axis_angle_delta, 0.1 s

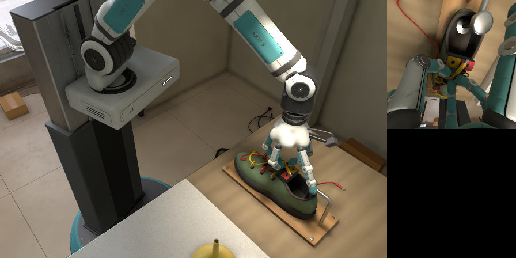R 618 52 123, 8 -10 -99, -81 -59 0, 16, tips 0 -16 133, 113 -36 129, 10 13 133, -10 13 133, -113 -37 129. Base. Camera 730 -590 825, -39 61 -69, 84 54 0

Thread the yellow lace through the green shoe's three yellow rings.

position: 0.0 0.0 0.0; gripper: 0.6; thumb: 0.0 0.5 0.0; index: 0.0 0.0 0.0; middle: -0.3 -0.4 0.0; ring: 0.3 -0.5 0.0; little: 0.0 0.0 0.0
base: 0.0 0.0 0.0
